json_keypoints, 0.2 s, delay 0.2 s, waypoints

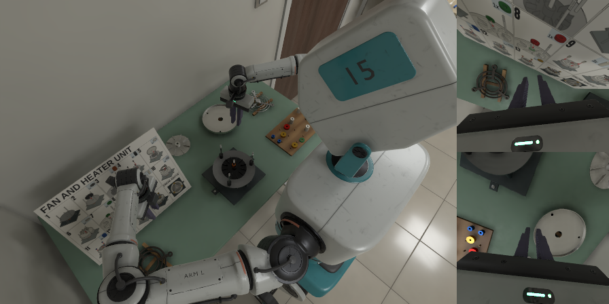R 543 -143 890, 0 0 -100, 96 27 0, 16. L 459 363 910, 0 0 -100, 56 -83 0, 26. Camera 59 388 1809, 37 -37 -85, -71 -71 0
{"right": {"points": [543.8, -143.4, 1010.2, 525.8, -147.7, 890.3, 560.9, -138.0, 890.2]}, "left": {"points": [459.3, 363.0, 1029.8, 472.1, 344.1, 909.8, 446.2, 382.1, 909.9]}}

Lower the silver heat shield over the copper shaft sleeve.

{"right": {"points": [550.9, -153.3, 1001.2, 533.9, -157.9, 881.2, 569.0, -148.1, 881.3]}, "left": {"points": [459.3, 362.6, 1030.4, 472.0, 343.7, 910.4, 446.2, 381.8, 910.5]}}
